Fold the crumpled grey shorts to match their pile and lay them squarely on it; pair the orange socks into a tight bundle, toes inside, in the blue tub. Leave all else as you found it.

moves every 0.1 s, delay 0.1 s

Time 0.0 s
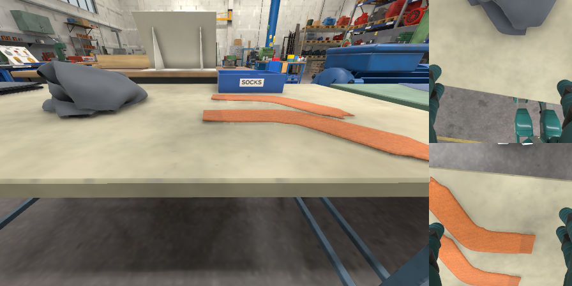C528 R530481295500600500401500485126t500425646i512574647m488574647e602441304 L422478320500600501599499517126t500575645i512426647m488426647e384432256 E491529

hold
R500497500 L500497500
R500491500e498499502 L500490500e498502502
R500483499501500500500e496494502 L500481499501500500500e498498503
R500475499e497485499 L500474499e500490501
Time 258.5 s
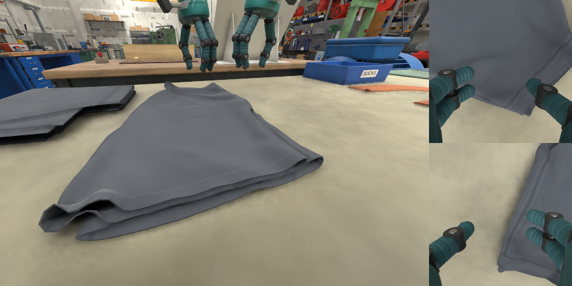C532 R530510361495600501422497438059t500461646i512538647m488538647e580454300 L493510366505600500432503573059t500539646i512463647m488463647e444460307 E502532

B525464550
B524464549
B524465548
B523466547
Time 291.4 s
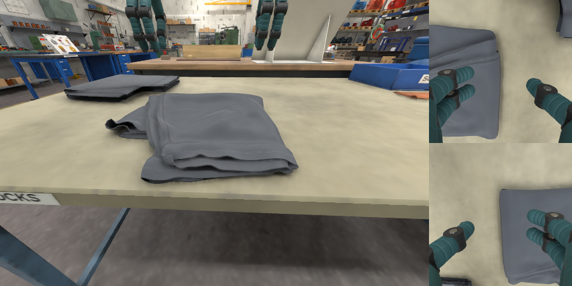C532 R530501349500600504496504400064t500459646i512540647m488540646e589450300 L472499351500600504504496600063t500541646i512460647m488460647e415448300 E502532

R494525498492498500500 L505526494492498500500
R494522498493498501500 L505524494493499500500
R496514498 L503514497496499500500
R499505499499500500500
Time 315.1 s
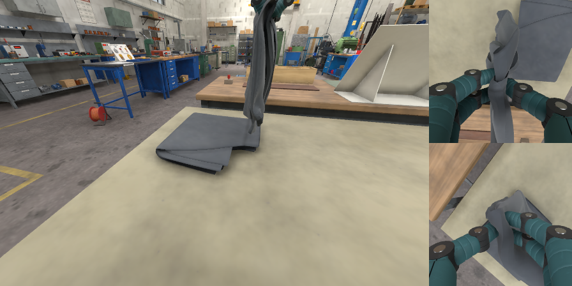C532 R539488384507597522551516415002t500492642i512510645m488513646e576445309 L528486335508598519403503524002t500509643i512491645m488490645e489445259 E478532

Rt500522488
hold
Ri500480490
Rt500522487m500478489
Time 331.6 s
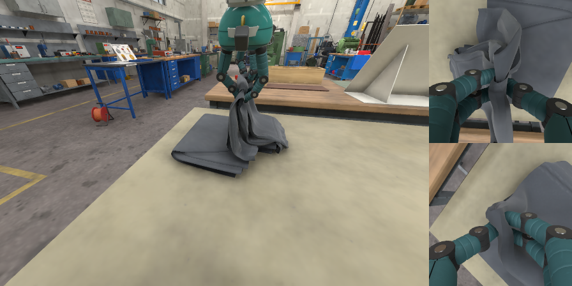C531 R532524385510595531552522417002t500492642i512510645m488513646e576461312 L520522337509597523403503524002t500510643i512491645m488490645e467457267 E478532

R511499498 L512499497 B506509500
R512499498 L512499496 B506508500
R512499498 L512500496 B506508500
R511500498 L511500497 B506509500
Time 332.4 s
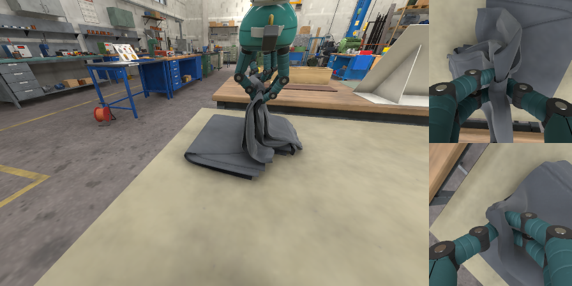C532 R541523383510595531552522417002t500492642i512510645m488513646e586460311 L529522335509597523403503524002t500510643i512491645m488490645e475458266 E478532

R510500499 L511500497 B506508500
R509499498 L510499497 B505508500
R508499498 L508499497 B504507500
R509499499 L508500497 B504506500
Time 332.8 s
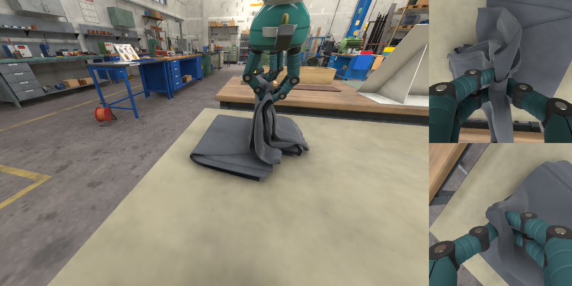C532 R545524382510595531552521417002t500492642i512510645m488513646e590460310 L533522334509597523403503524002t500510643i512491645m488490645e479458265 E478532

R508500499 L508500497 B504505500
R507500499 L507500498 B504505500
R505500500e504496498 L506500498 B503504500
R504499500 L505500498 B503504500
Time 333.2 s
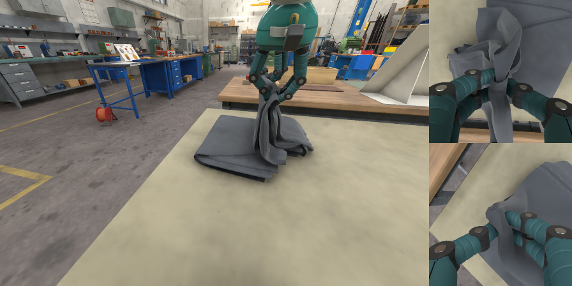C532 R548524382510595531552521417002t500492642i512510645m488513646e592460309 L536522334509597523403503524002t500510643i512491645m488490645e482459264 E478532

R504499499 L505499498
R504499500 B501502500
R503500500 L503500499
hold
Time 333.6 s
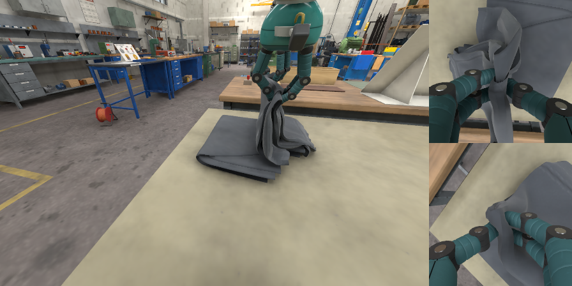C532 R549524382510595531552521417002t500492642i512510645m488513646e593459308 L537522333509597523403503524002t500510643i512491645m488490645e483459264 E478532

hold
hold
R500500500 L500500500t500475485
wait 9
R500500500 L500500500
hold
hold
hold
hold
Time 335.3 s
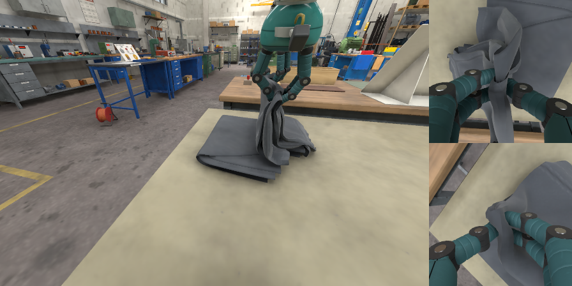C532 R549524381510595531552522417002t500492642i512510645m488513646e593459308 L537522333509597523403503524002t500510643i512491645m488490645e484460263 E478532

R494504501501499500500 L495505500
R488509503 L489510502
R486513504501498499500 L485512503
R486512504 L485512503500500501500
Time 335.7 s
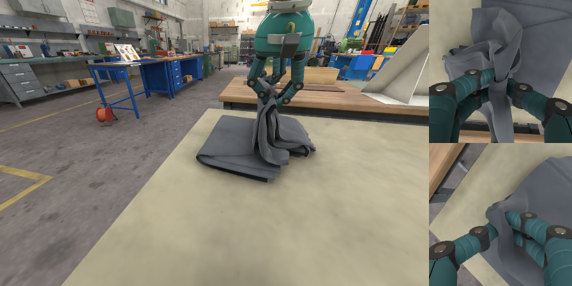C532 R546526382509594531553522418002t500492642i512510645m488513646e591460309 L534525334509597523403503524002t500510643i512491645m488490645e481460264 E478532

R486511504501499499500 L486512502
R486511503502498499500 L487512501
R486512503 L486512502
R486512504501498499500 L485512503
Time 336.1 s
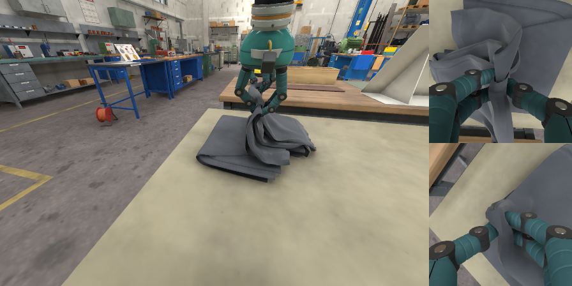C532 R540531383510594533556522420002t500492642i512510645m488513646e586463311 L528530335508597523403502524002t500510643i512491645m488490645e476462266 E478532

R486512504501498499500 L486512502
R486511504 L486512502
R486511504502499500500 L486512501
R486512504502498500500 L486512502501500501500
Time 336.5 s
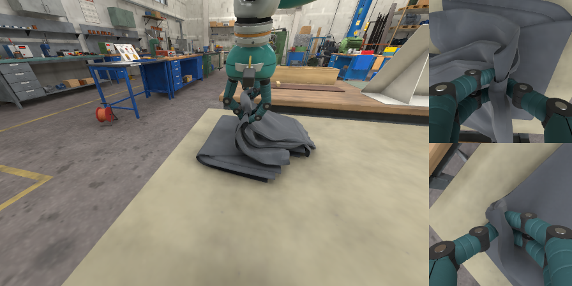C532 R534536385510593534558522421002t500492642i512510645m488513646e580466312 L522535336508597523403502524002t500510643i512491645m488490645e471464267 E478532

R487512504501498499500 L486512502
R487511503500498499500 L488512502500500500500
R487510503500498499500 L487511502499500499500
R487510504500498499500 L487511502
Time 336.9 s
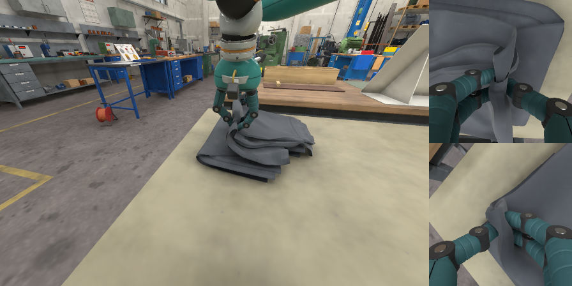C532 R528542386510593535561522424002t500492642i512510645m488513646e574470313 L517540338508597523403502524002t500510643i512491645m488490645e467466267 E478532

R488511504500498499500 L487512501
R488511504499498499500 L488511502
R488511504 L488511502500500499500
R487511503500499499500 L488511502
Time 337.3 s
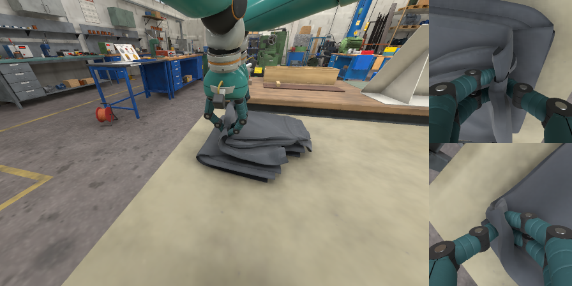C532 R523546387511593534563520425002t500492642i512510645m488513646e566474313 L511545339508597523403503524002t500510643i512491645m488490645e463469268 E478532

R489510503500498499500 L489510501
R492508503 L491509501
R493507502 L492508501
R492507502 L492508501
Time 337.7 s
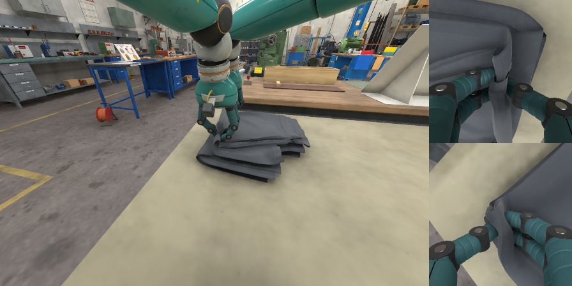C532 R519550388511593534565519426002t500492642i512510645m488513646e558477312 L507549339509597523403504524002t500510643i512491645m488490645e460472268 E478532

R492508503501499500500 L492508501
R492508502 L492508501
R494506502 L495505501
L497504501
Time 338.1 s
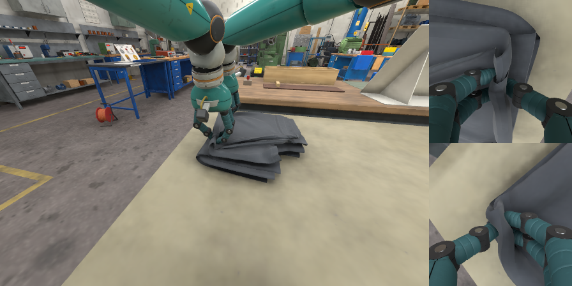C531 R517552389511593534566519427002t500492642i512510645m488513646e554480311 L505551340509597523403504524002t500510643i512490645m488491645e459474268 E478532

hold
hold
R497503500 L497502499
R496501498 L496501498
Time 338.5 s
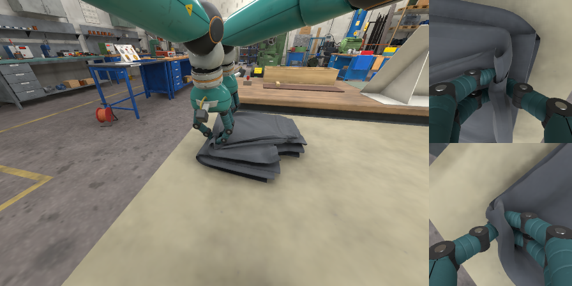C531 R516552389512593534566519427002t500492642i512510645m488513645e552480311 L505551340510597523403504524002t500510643i512490645m488491645e459474268 E478532

R496500497500501501500 L496500497
R496499497 L496499496
R496498496 L497498495
R497498496501501501500 L498498495
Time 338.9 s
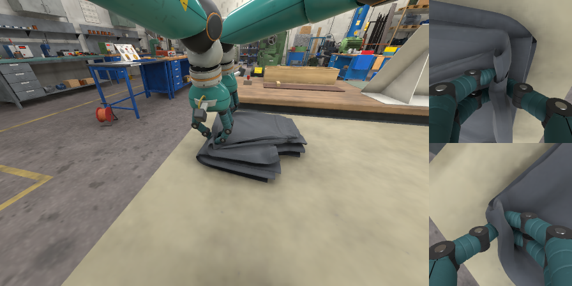C532 R516551388511593534565519427002t500492642i512510645m488513646e554479311 L504550339509597523403504524002t500510643i512490645m488490645e457472268 E478532

hold
hold
R500500500
hold
R500500500499500500500m500478490
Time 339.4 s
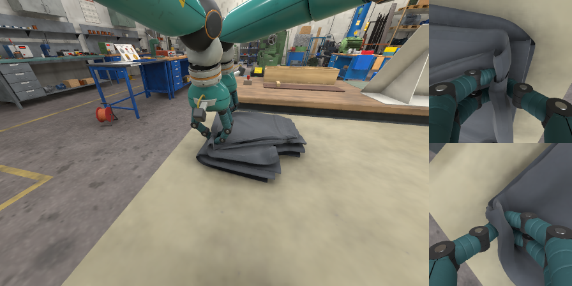C532 R515551387511593535565520426002t500492642i512510645m488513646e556478312 L504550338509597523403503524002t500510643i512490645m488490645e455471268 E478532

Rt500514492i500487494m500484493 Lt500483491i500512495m500513494
Rt500499500i500500499m500497499 Lt500499499i500499500m500499499
Rt500487503i500509501m500506501 Lt500511502i500490502m500490501
Rt500486503i500511501m500508501 L499500499t500513502i500489502m500489501
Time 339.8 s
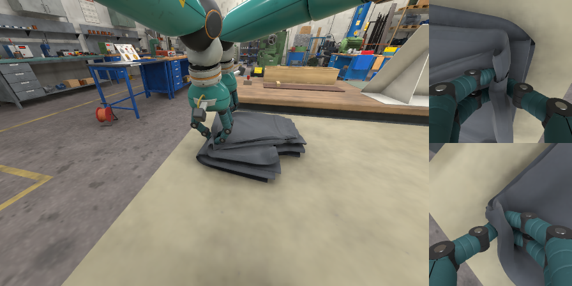C532 R515551387511594534565519426004t500491642i512511645m488513646e556478311 L504550338509597523403503524004t500510643i512490645m488490645e455471267 E478532

Rt500486503i500511502m500509501 Lt500512502i500489502m500489502
Rt500491502i500505501 Lt500508501i500491501m500495501
Rt500497501m500505501 Lt500501500
Rt500501500i500499500 Li500496500m500501500
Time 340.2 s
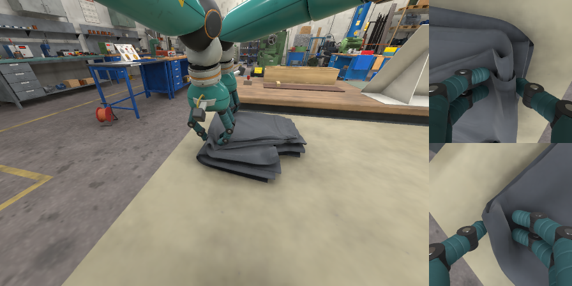C532 R515551387511593534565519426028t500476646i512522647m488521647e556478311 L504550338509597523403503524028t500524646i512478647m488478647e455471268 E478532

Rt500503499m500501500 Li500499500
R500500500t500506498i500496499m500496499 Lt500495499i500506499m500505499
Rt500509497i500494498m500493498 Lt500491497i500510498m500508498
Ri500494498 L500500500t500489496i500511497m500509497
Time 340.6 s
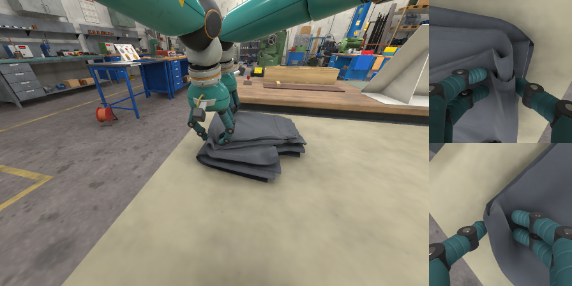C532 R515551387511593534565519426024t500478645i512520646m488521646e556478311 L504550338509597523403503524025t500521645i512478647m488481646e455471268 E478532

Rt500504499 Lt500493498i500507498m500505498
R499499500t500501500i500499500m500498500 L499499500t500498500i500502500m500501500
R496499501501500501500t500499501i500501501m500500501 L496499501500500501500t500502502
R492499502502501502500t500499501 L492499502501500502500i500499501m500499501
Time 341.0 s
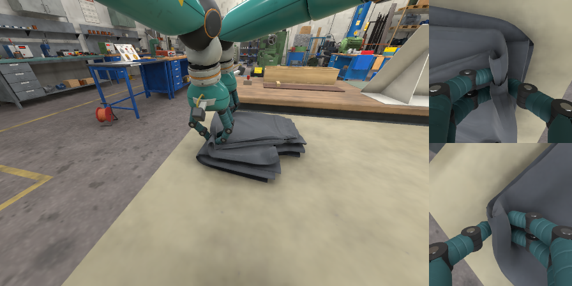C532 R515550387511593534564519426016t500483644i512515645m488517645e555478311 L503550338509597523403503524011t500514643i512485645m488486645e455471268 E478532

R490500502503501502500t500499501 L490500503501499503500t500502501m500499501
R490500502503500502500 L490499503501499503500
R490500502502500502500 L490499502501499503500
R490499503502500502500 L490500502500500503500t500501500
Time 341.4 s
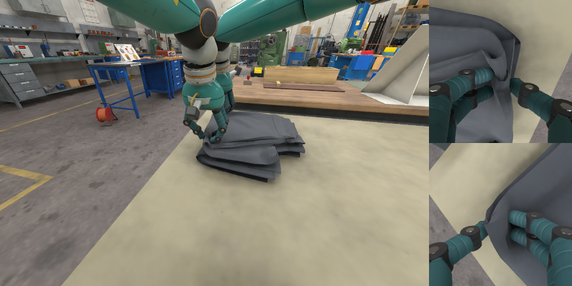C532 R511550388508592537563524427019t500481645i512517646m488519647e554478311 L499549339505597524403499523015t500517645i512484646m488485646e454470268 E478532

R489499503503500502500 L490500503500500503500
R490498502503500502500 L490498502501499502500
R492491501502501502500t500499500 L492491501501499502500t500505501i500495501m500494501
R494484500502502502500e504487502 L494484500500499503500
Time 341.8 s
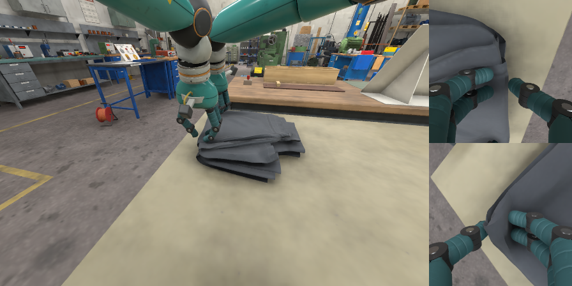C532 R507549389506591540563528427020t500481645i512517646m488519647e552479311 L495548340501597525403495522016t500518645i512484646m488485646e453469267 E478532

R495480500502502503500m500498499e507484503 L496480499
R496480499502501502500i500501501m500499500e507487502 L496480500501500502500
R496479499502501502500t500498500i500504500m500503500 L495480500501500502500m500499500
R496481499502502502500i500504500 L496481500500499502500
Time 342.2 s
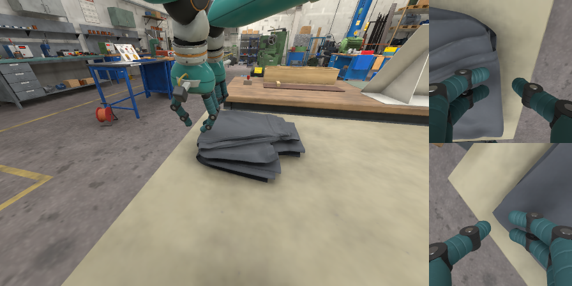C532 R504541389504590543560533427020t500480645i512517646m488518646e554473312 L493540340497597526403491522025t500522645i512479647m488479647e451463267 E478532

R498489500i500503500 L498489499
L499496500500500501500
hold
hold
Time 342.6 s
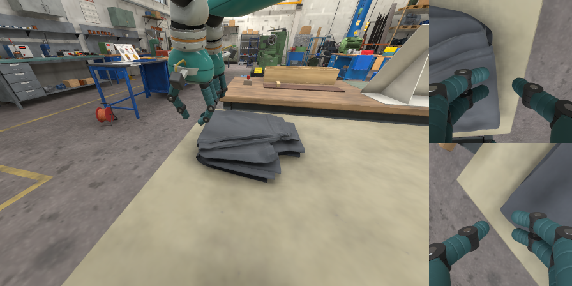C532 R503537389503590544558535426025t500478645i512520646m488520646e555470312 L492536339495596526403490521026t500522645i512479647m488479647e451459267 E478532

hold
hold
hold
R500501500
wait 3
R509498497497504502500t500491500i500509500m500509500
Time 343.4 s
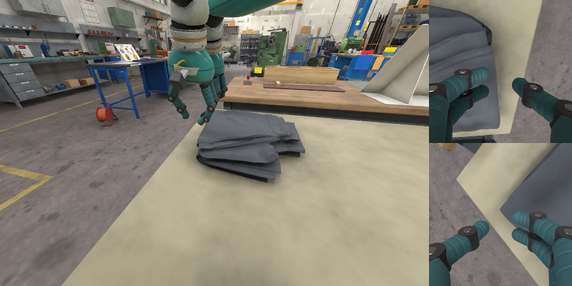C532 R503537389503590544558535426025t500478645i512520646m488521646e555471312 L492536339495596526403490521026t500522645i512479647m488479647e451459267 E478532

R518496494495509504500t500483500i500518500m500517500
R523495492494512504500t500476500i500524500m500524500
R522496491493511504500t500482500
R522496492493511504500
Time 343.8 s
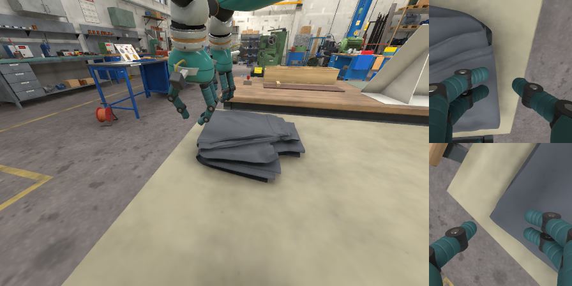C532 R511535386504593538546532417061t500460646i512539647m488538647e561469313 L492536339495596526403490521026t500522645i512479647m488479647e451459267 E478532

R523495492493512504500
R522495492493512504500
R523496492493511504500t500497500i500503500m500503500
R523500492494511503500
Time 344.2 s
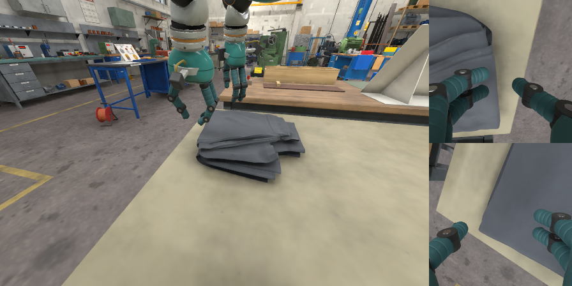C532 R520533382504596528529525408075t500453645i512545646m488545646e569467313 L492536339495596526403490521026t500522645i512479647m488479647e451459267 E478532

R523504491494511502500
R523506491494511502500e517498498
R523506492494510502500
R524505492495510502500
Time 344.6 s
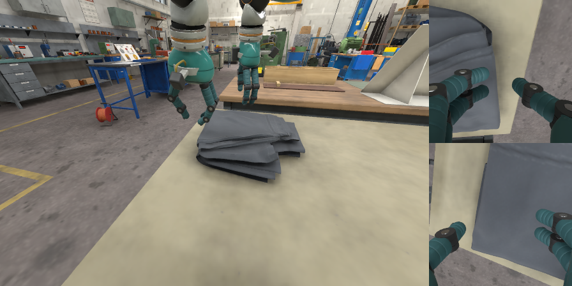C532 R530535378504598519513518403079t500451645i512548646m488548647e577467312 L492536339495597526403490521026t500522645i512479647m488479647e451459267 E478532

R524506491495511502500
R524505491494511502500
R524506491494511502500
R523506492494511503500
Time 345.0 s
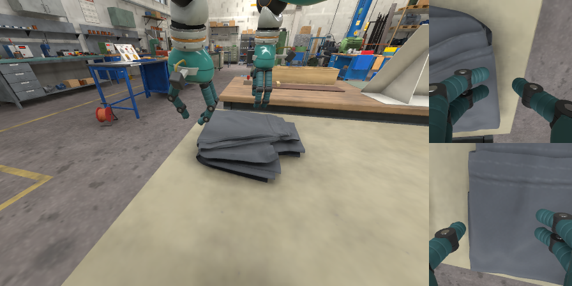C532 R541537374503599510497510401079t500451645i512548646m488548647e585467311 L492536339495596526403490521026t500522645i512479647m488479647e451459267 E478532

R524506492494511503500
R524505491495511502500
R522505491495510502500
R513503495
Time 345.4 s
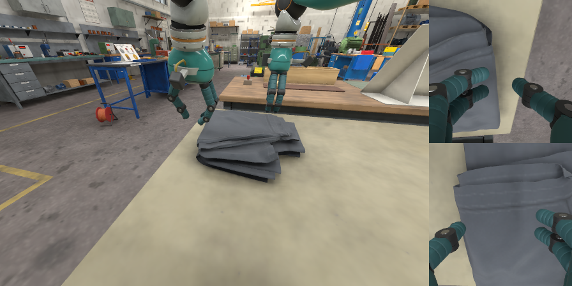C532 R551540370501600502480503402079t500451645i512548646m488548647e592468309 L492536339495596526403490521026t500522645i512479647m488479647e451459267 E478532

hold
hold
hold
hold
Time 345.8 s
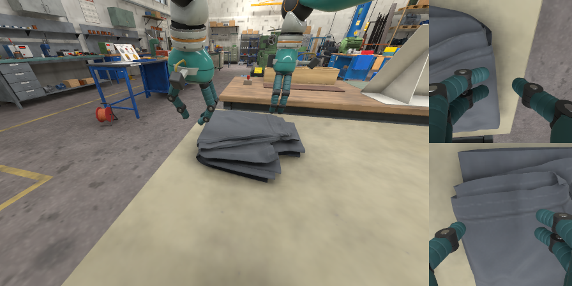C532 R553540370500600500477500403079t500451645i512548646m488548647e595469308 L492536339495596526403490521026t500522645i512479647m488479647e451459267 E478532

R501508500
R501517499500501500500
R501521498
R502519498
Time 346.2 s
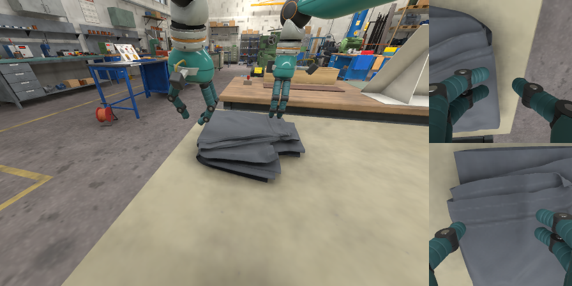C532 R553545369500600500476500403079t500451645i512548646m488548647e595470308 L492536339495596526403490521026t500522645i512479647m488479647e451459267 E478532

R501519498e498506500
R501519498e497506501
R500513499
R501509500
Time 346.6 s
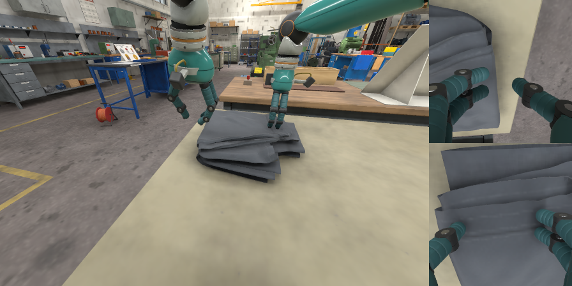C532 R554553368500600500476500403079t500451645i512548646m488548647e594474308 L492536340495596526403490521026t500522645i512479647m488479647e451459267 E478532

R500505501500500500500
R500506500
R500507500
R500509500
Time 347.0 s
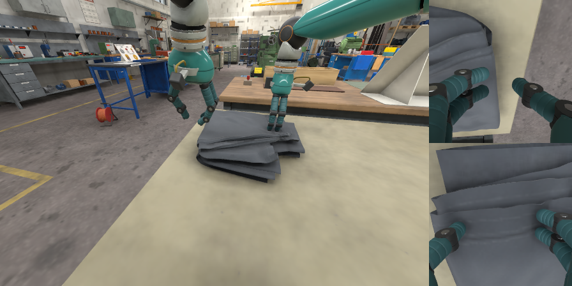C531 R554555369500600500476500403080t500451645i512548646m488548646e593475309 L492536339495596526403490521026t500522645i512479647m488479647e451460267 E478532

hold
Ri500500501
Rt500499500
hold
Rm500499501
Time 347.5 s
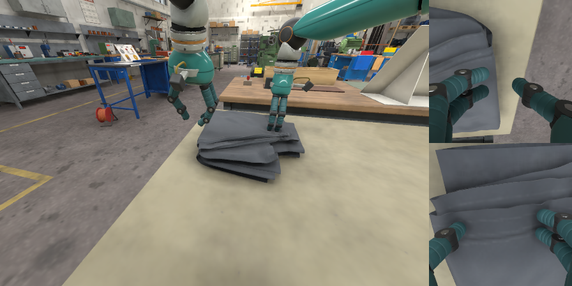C531 R554555369500600500476500403080t500451645i512549646m488549646e593476309 L492536339495597526403490521026t500522645i512479647m488479647e451460267 E478532

R500507500499500500500t500499501
R500505500i500499501
R500504500498500500500m500499501
R500503499
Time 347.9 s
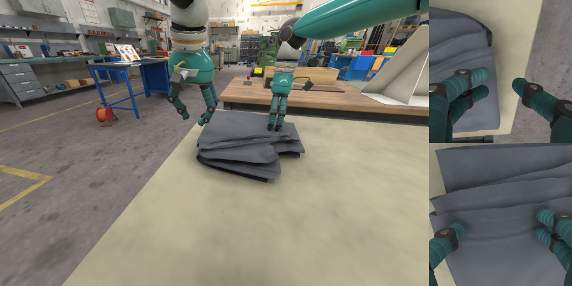C531 R554554369499600499476499403080t500451646i512548647m488548647e593476309 L492536339495597526403490521026t500522645i512479647m488479647e451460267 E478532

R502503498498500500500t500498500
R504503497
R505504497499501500500
R506504496
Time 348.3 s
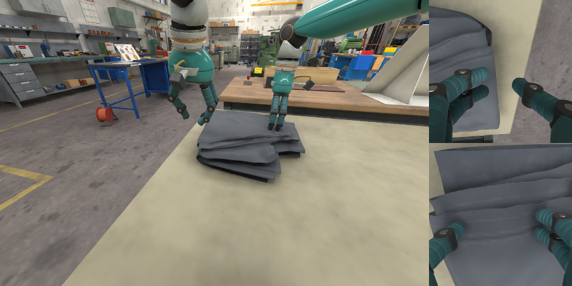C532 R554554368499600498476497403080t500450645i512547647m488547647e593475309 L492536339495596526403490521026t500522645i512479647m488479647e451460267 E478532

R507504495m500501500
R508504495499501499500t500501501i500501500
R508504496499502499500i500501499
R508504496t500502500
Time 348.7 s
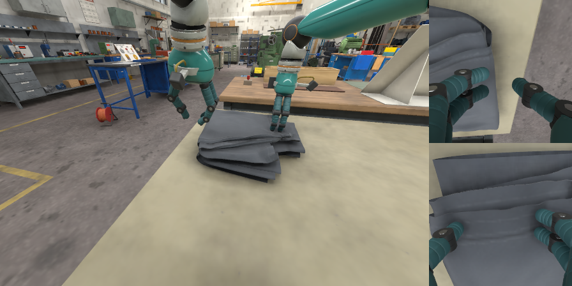C532 R556554367499600498475498403081t500449646i512547647m488547647e596475308 L492536339495596526403490521026t500522645i512479647m488479647e451459267 E478532

R508505495t500503500i500501499
R507505495498501500500m500501499
R506504497t500503500i500501500
hold
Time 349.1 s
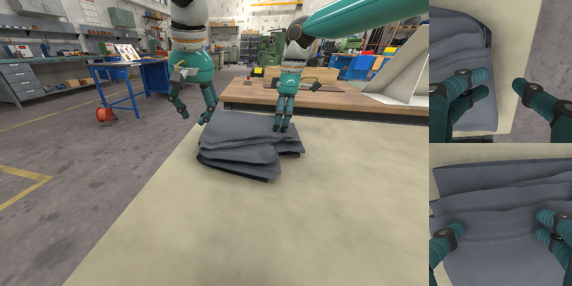C531 R558554366498600498474497403081t500449646i512548646m488548647e598475307 L492536339495596526403490521026t500522645i512479647m488479647e451460267 E478532

R503505498499501499500t500503500
Rt500503500
R503504498
hold
R504503497
